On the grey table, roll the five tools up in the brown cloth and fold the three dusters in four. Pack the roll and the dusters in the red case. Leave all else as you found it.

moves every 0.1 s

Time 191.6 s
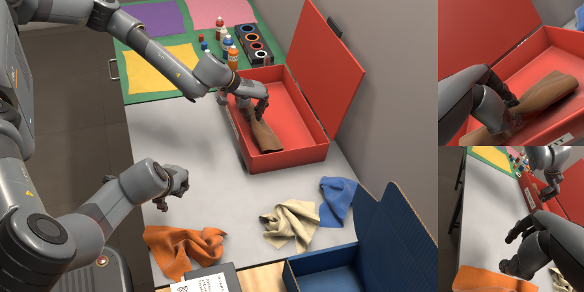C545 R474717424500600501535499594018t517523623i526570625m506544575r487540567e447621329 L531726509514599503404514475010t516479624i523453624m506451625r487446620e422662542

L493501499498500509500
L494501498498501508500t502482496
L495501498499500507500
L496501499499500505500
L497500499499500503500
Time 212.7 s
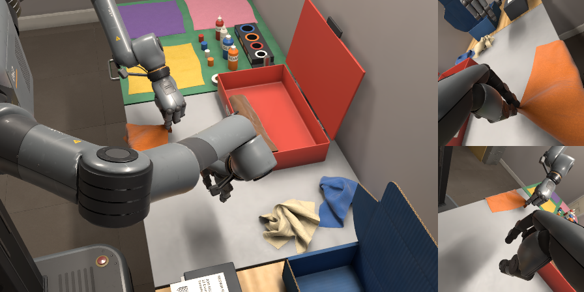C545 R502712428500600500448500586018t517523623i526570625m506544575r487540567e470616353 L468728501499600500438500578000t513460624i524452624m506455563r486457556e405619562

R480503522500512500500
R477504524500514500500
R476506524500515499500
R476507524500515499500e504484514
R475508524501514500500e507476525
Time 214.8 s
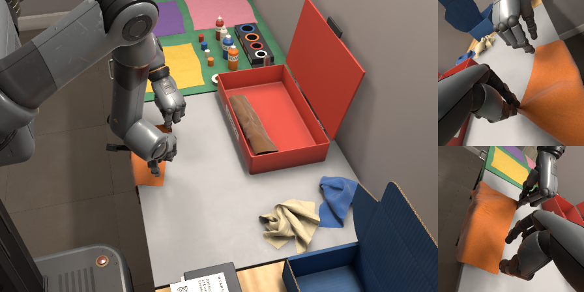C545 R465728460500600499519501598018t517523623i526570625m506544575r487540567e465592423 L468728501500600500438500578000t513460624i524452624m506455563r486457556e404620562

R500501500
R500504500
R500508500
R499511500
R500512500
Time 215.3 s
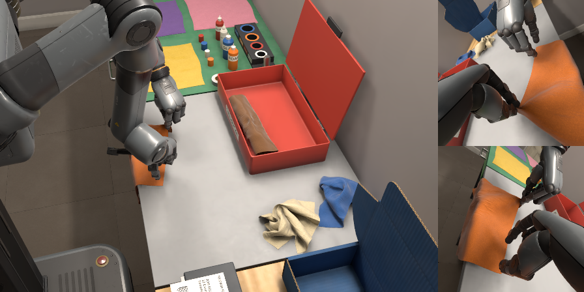C545 R465732460500600499519501598018t517523623i526570625m506544575r487540567e466595424 L468728501500600500438500578000t513460624i524452624m506455563r486457556e404620562

R500511500
R500508500
R500505499
R500502500
hold
hold
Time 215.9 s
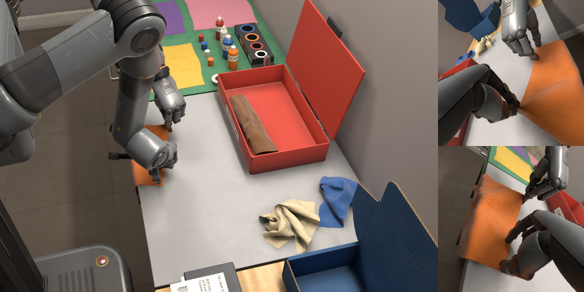C545 R465735460500600499519501598018t517523623i526570625m506544575r487540567e468599425 L468728501500600500438500578000t513460624i524452624m506455563r486457556e404620562

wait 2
R500501499
R500502499
R500503500
R500503500
R500502500
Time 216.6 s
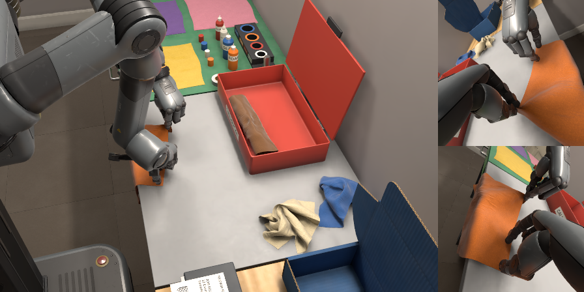C545 R465736460500600499519501598018t517523623i526570625m506544575r487540567e468600425 L468728501500600500438500578000t513460624i524452624m506455563r486457556e404620562

R500503499
hold
R500502499i500501500
hold
hold
Ri500501500
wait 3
Ri500501501
hold
Ri500502501
R500503499
R500503500t500504500i500495500 L500500500
R500502501
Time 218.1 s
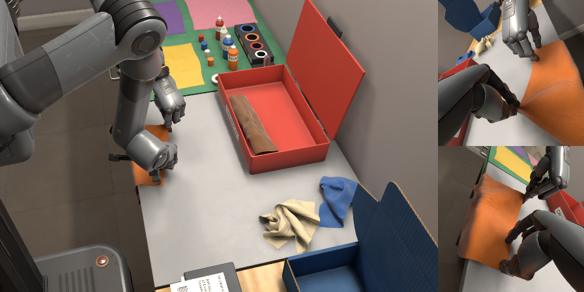C545 R465736460500600499519501598017t517523623i525569625m506544575r487540567e468601425 L468728501500600500438500578000t513460624i524452624m506455563r486457556e404620562

R500502502t500504500i500494500
R499503502t500504500i500494500
R499502501i500495500
R499502501t500503500i500495500
R500503502t500503500i500494500
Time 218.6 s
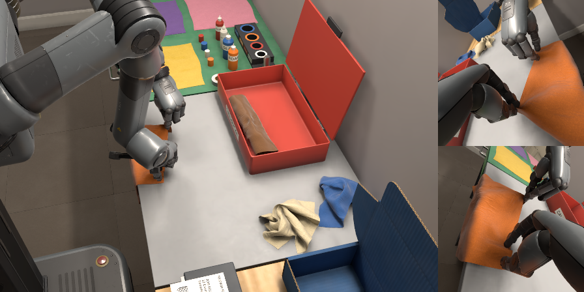C545 R465736462500600499519501598007t517529623i525560625m506544575r487540567e468601426 L468728501500600500438500578000t513459624i524452624m506455563r486457556e404620562

R499503502t500504500i500495500
R499502501t500504500i500495500
Rt500504500i500495500
Rt500504500i500494499
R499503498t500504500i500494499
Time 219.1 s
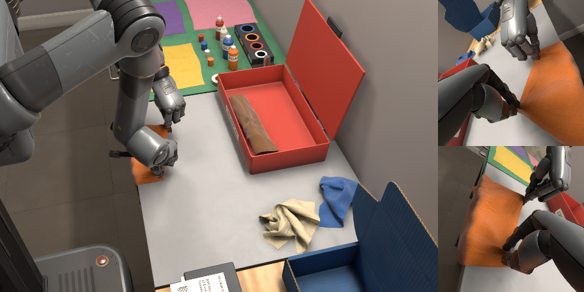C545 R465736463500600499519501598000t517534623i524552625m506544575r487540567e467601426 L468728501500600500438500578000t513459624i524452624m506455563r486457556e404620562

Rt500504500i500495499
Rt500505500i500499500
Rt500506500
Rt500503499i500496499
Rt500507498i499490497m500500499r500500499
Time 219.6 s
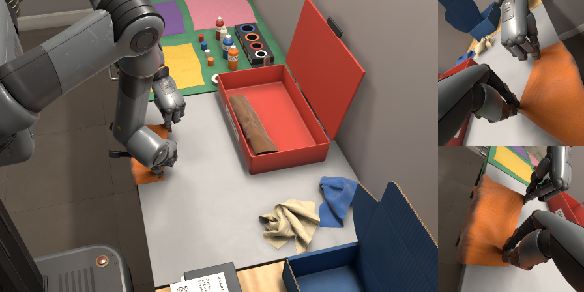C545 R465736462500600499519501598000t517536624i524552625m506544575r487540567e467600427 L468728501500600500438500578000t513459624i524452624m506455563r486457556e404620562

R500502500t501511496i499486494m500500497r500500497
R500502499t501513496i499486494
Rm500500497r500500497
Ri499488495m500500497r500500497
Rm500500497r500500497
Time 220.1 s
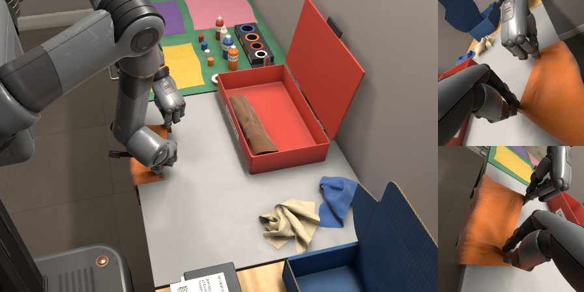C545 R465736463500600499519501598000t515537624i524551625m506544570r487540562e467601427 L468728501500600500438500578000t513459624i524452624m506455563r486457556e404620562

Rm500500497r500500497
Rm500500497r500500497
Rm500500497
Rm500500497r500501498
Rm500500497 Le496505502
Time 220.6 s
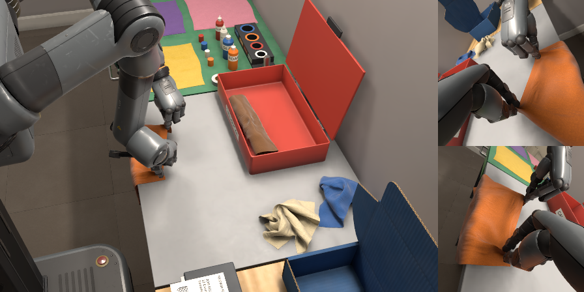C545 R465736463500600499519501598000t515537624i524550625m506544565r487541558e467601427 L468728501500600500438500578000t513459624i524452624m506455563r486457556e404620562

Rr500501499 Le490511505
Rm500501498r500501499 L500500500e487515506
Rm500501499r500501499 Le487518505
Rr500501499 Le486519505
Rr500501499e501503500 L501500500e485520504
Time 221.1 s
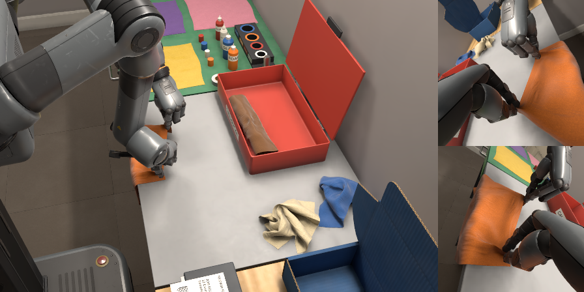C545 R465736463500600499519501598000t514537624i524550625m506545563r486542557e467601427 L468728501500600500438500578000t513459624i524452624m506455563r486457556e397628565

Le484521504
Le484522503
Le483524502
Le484525500
Le484526499
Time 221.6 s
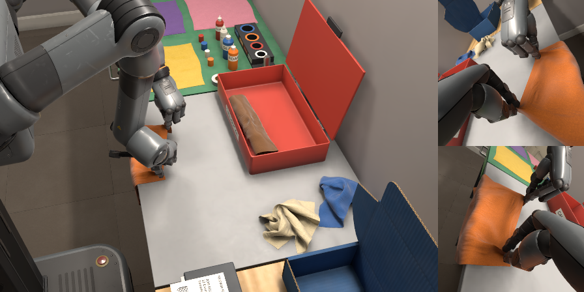C545 R465736463500600499519501598000t514537624i524550625m506545563r486543556e467601427 L468728501500600500438500578000t513459624i524452624m506455563r486457556e389641566

Le484528497
L501499499e483530495
Le482532493
Le483534490
Le483536487
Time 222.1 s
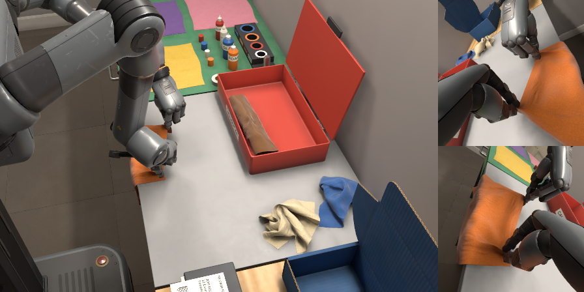C545 R465736463500600499519501598000t514537624i524550625m506545563r486543556e467601427 L468728500500600500438500578000t513459624i524452624m506455563r486457556e379658563

Le483539482
Le485538479
Le490525485
hold
hold
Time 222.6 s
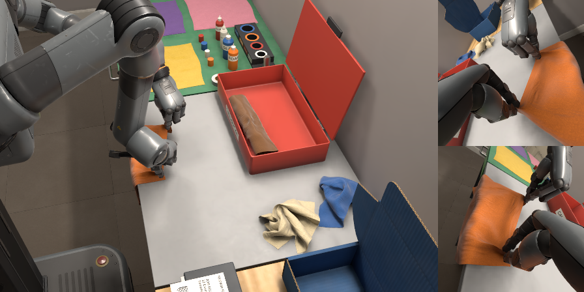C545 R465736463500600499519501598000t514537624i524550625m506545563r486543556e467601427 L468728501500600500438500578000t513459624i524452624m506455563r486457556e373673555

hold
R501500499 L501500500500501500500
R503498499500499500500
R506495499500498500500 L502501499500503500500
R508493499500498500500 L503501498500505500500
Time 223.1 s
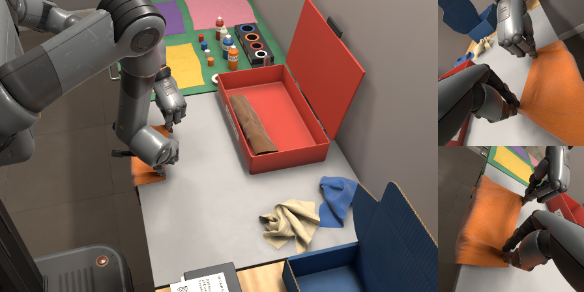C545 R467734462500600499517501599000t514537624i524550625m506545563r486543556e468600425 L468728500500600500441500580000t513459624i524452624m506455563r486457556e374673555

R512493499500497500500 L507501498500505500500
R515493498500496500500 L510501497500506500500
R517495498500496500500 L512501497500507500500
R517496498500496500500 L513501497500506500500
R517496498500496500500 L513500497500504500500
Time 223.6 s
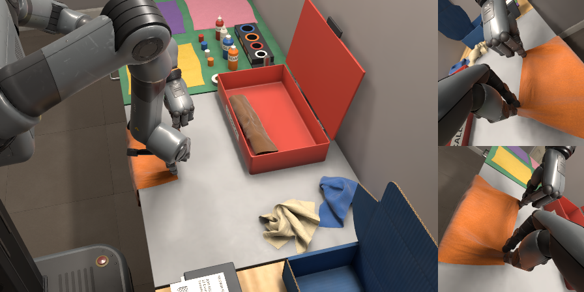C545 R476731462500600499510501600000t514537624i524550625m506545563r486543556e471598417 L474729499500600500450500587000t513459624i524452624m506455563r486457556e382673554

R517497498500496500500 L512499496500504500500
R516497498500496500500 L512499496500503500500
R517497498501496500500 L513500496500502500500
R517498497501497500500 L513500497500502500500
R517498497500497500500 L513499496500503500500
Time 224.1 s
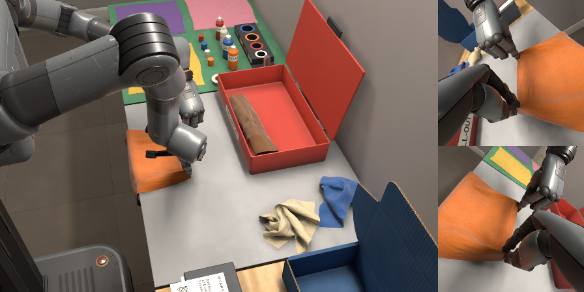C545 R485730460500600499503501600000t514537624i524550625m506545563r486543556e475600405 L481729497499600500455500589000t513459624i524452624m506455563r486457556e390674552

R517497498500497500500 L513499497500503500500
R517497498500497500500 L513499498500502499500
R517498498500496500500 L513499498500502499500
R517498498500496500500 L513499499501502499500
R517497499501497499500 L513498500501501498500
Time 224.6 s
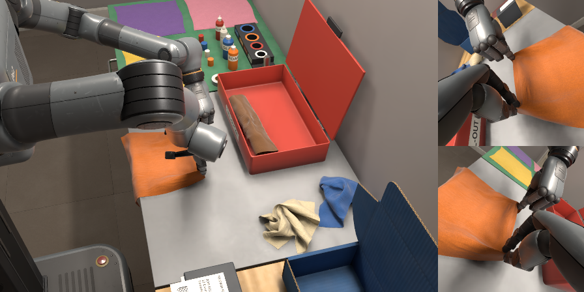C545 R494729459500600499496501600000t514537624i524550625m506545563r486543556e479608388 L489728496501600500458500591000t513459623i524452624m506455563r486457556e398674549

R517496499501498499500 L512497501501500497500
R516495500501499498500 L512496501501500497500
R516495501501499496500 L512496501501500496500
R515494502501499495500 L511495501501500496500
R515493501501499496500 L511494502501500497500
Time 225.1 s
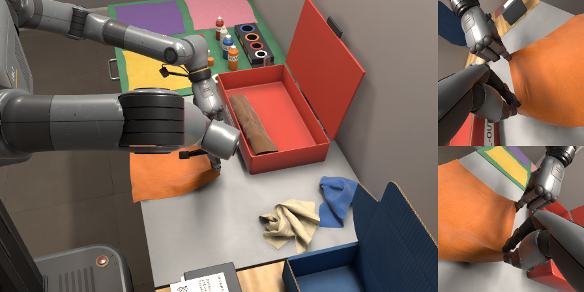C545 R503726460506600500493500600000t514537624i524550625m506545563r486543556e480613380 L496726497507600502459501591000t513459623i524452624m506455563r486457556e401674548

R515492501501500496500 L511492502501500497500
R514492501501500496500 L511492501501500496500
R512493502501499496500 L510493501500500496500
R510494502501500496500 L508494502500500497500
R507495502e500495504 L506496502
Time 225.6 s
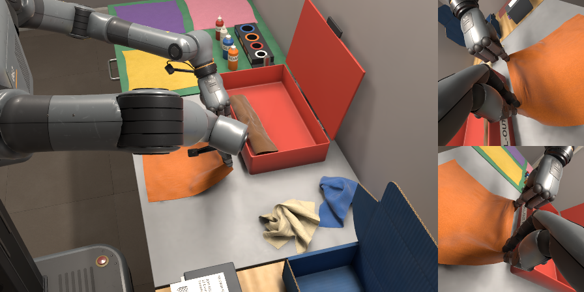C545 R510722461513599502493499600000t514537624i524550625m506545563r486543556e479613379 L501722498513599503459503591000t513459623i524452624m506455563r486457556e404673547

R504497501500500499500e500498502 L503497501501500499500
R502499500e500500501
L500500500
hold
hold
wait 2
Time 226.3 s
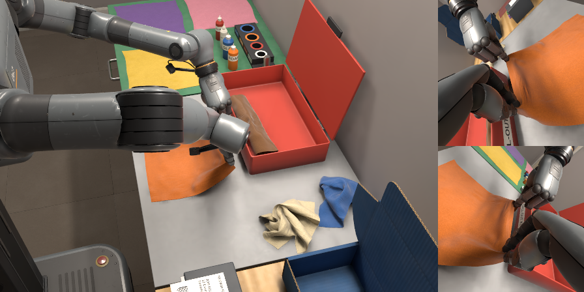C545 R511722461513599502493499600000t514538624i524550625m506545563r486543556e479612380 L502722498513599504459502591000t513459623i524452624m506455563r486457556e404673547

Re500506493
Re500515485
Re499521480
Re497526476
Re496530477
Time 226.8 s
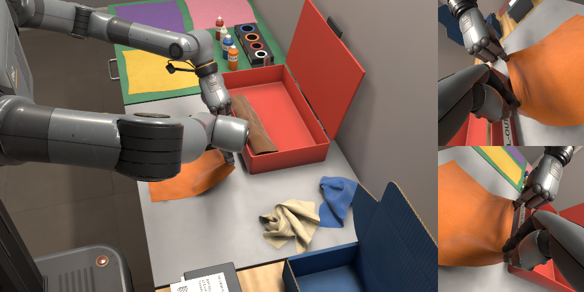C545 R511722461513599502493499600000t514538624i524550625m506545563r486543556e479621371 L502722498513599504459502591000t513459623i524452624m506455563r486457556e404673547

Re495530479
Re493532482 Le500501499
R501499500e492533484
Re490534485
R500500499e489536488
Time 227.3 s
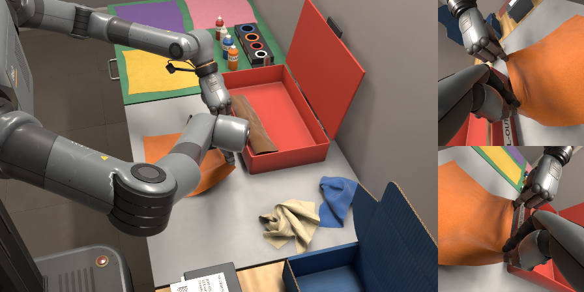C545 R511722461513599502493499600000t514538624i524550625m506545563r486543556e475639362 L502722498513599504459502591000t513459623i524452624m506455563r486457556e404673547

Re488536491
R500500500e487535494
Re486536497
R500500500e485537500
Re483538503
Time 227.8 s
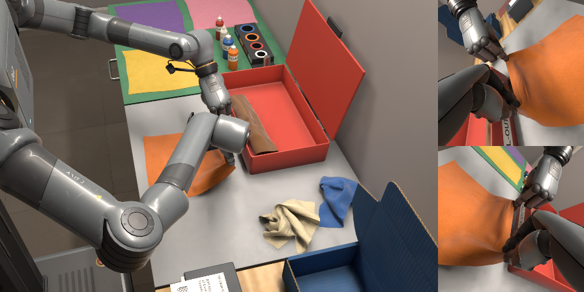C545 R511722461513599502492499600000t514538624i524550625m506545563r486543556e468659359 L502722498513599504459502591000t513459623i524452624m506455563r486457556e404673547

Re481538507
R500500499e482533509
Re490518506
R500500500499500499500
hold
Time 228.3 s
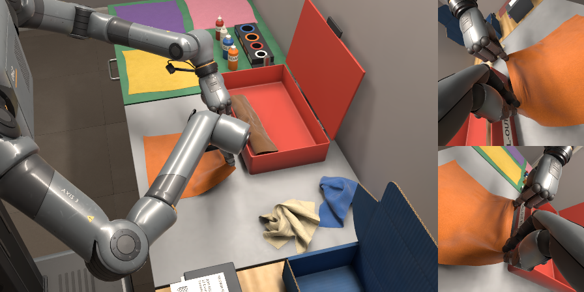C545 R511722461514599502492499600000t514538624i524550625m506545563r486543556e461672362 L502722498513599504459502591000t513459623i524452624m506455563r486457556e404673547

hold
hold
R499498500 L498498501
R497497501501500499500 L496496502500500499500
R493494502501500498500 L493494502501500498500
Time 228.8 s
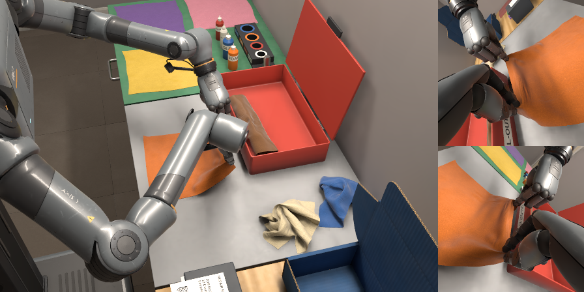C545 R510721462515599503492498600000t514538624i524550625m506545563r486543556e461672361 L501721498514599504458502591000t513459623i524452624m506455563r486457556e403673547

R489492502501500497500 L490492502501501497500
R486490502501500496500 L487491503501501496500
R484490502501500495500 L485490503501500495500
R483492500501500494500 L483492501502500495500
R482495498501500494500 L481495498502500495500
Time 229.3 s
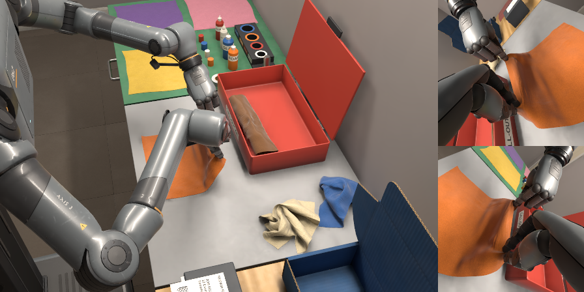C545 R503716462523597505492497600000t514538624i524550625m506545563r486543556e457673357 L494717499522597506459503591000t513459623i524452624m506455563r486457556e394672552

R481498496501500495500 L481497496501500495500
R481499495501500495500 L482498496501500495500
R481499495501500495500 L482499496501500495500
R481499495502500495500 L481499496501500495500
R481500495502500495500 L481499495502500495500
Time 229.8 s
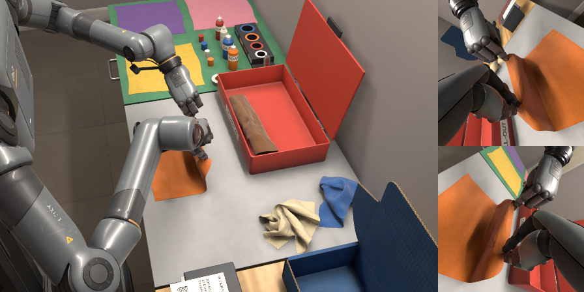C545 R492715460533594508492495600000t514538624i524550625m506545563r486543556e449675350 L483715497532594509459505591000t513459623i524452624m506455563r486457556e382673554

R481501495501500495500 L481500495502500495500
R481502495501500495500 L481502495501500496500
R482503495501500495500 L482503496501500495500
R482506495501500495500 L482505496501500495500
R482508496501500495500 L483507496501500495500
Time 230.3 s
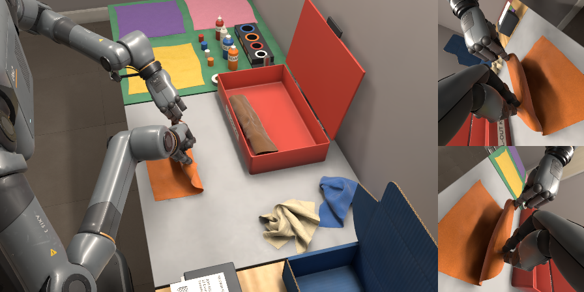C545 R482717457542590510491493599000t514538624i524550625m506545563r486543556e440679345 L473717494541590511460507591000t513459623i524452624m506455563r486457556e370674554

R483510496501500494500 L483509496502500495500
R484511496501499495500 L484510496502500495500
R484511496501500495500 L484511496501500495500
R485511495501500495500 L485511497501500495500
R485512496501500495500 L486512497501500496500
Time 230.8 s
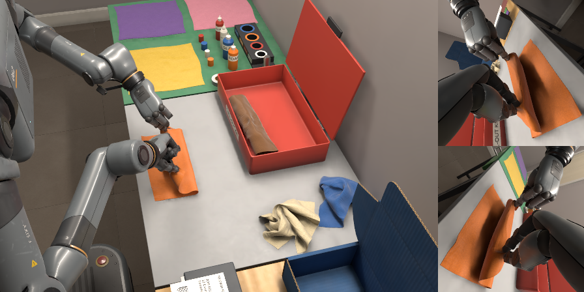C545 R473723455551585512490491599000t514538624i524550625m506545563r486543556e427683341 L465722492549586513461508592000t513459623i524452624m506455563r486457556e357676550

R486513496500500496500 L488513497501500496500
R489513497500500497500 L490514498502500496500
R491512498501500497500 L492513498501500496500
R493508498501500497500 L494509499
R496505498 L496505500501500499500
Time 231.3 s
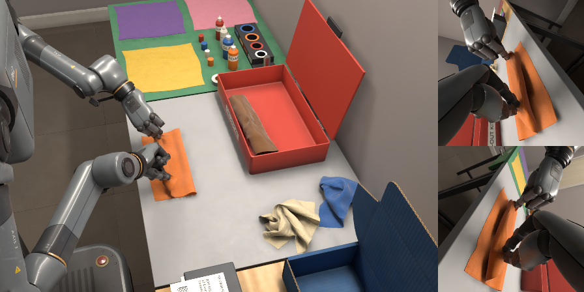C545 R468728454556582514490491599000t514538624i524550625m506545563r486543556e417685340 L460728491555582515461509592000t513459623i524452624m506455563r486457556e349678546

hold
R500501499 L500501500500500500500
hold
hold
R501498500 L501498500
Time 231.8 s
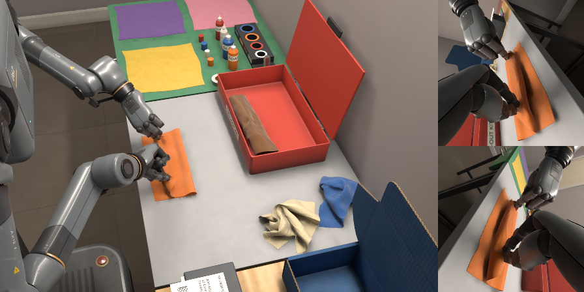C545 R468729454556582513490491599000t514538624i524550625m506545563r486543556e416685340 L460729491555582515461509592000t513459623i524452624m506455563r486457556e348678545

R503496501 L503495501
R507493502 L506492502
R510490502499500501500 L508490502500500501500
R513488503499500502500 L511487503500500502500
R515487503 L513487504
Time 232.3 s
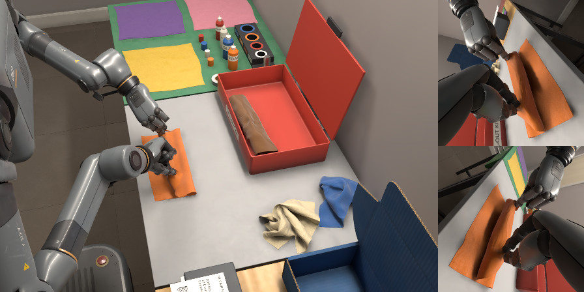C545 R473724455554583513490491599000t514538624i524550625m506545563r486543556e422684341 L465723492554583515461509592000t513459623i524452624m506455563r486457556e353677548

R516488504500500501500 L515489504499500502500
R517490504500500502500 L516490504
R518492504500500502500 L517492505500500502500
R519493504499500502500 L518494505500500502500
R519495504499500502500 L519495504
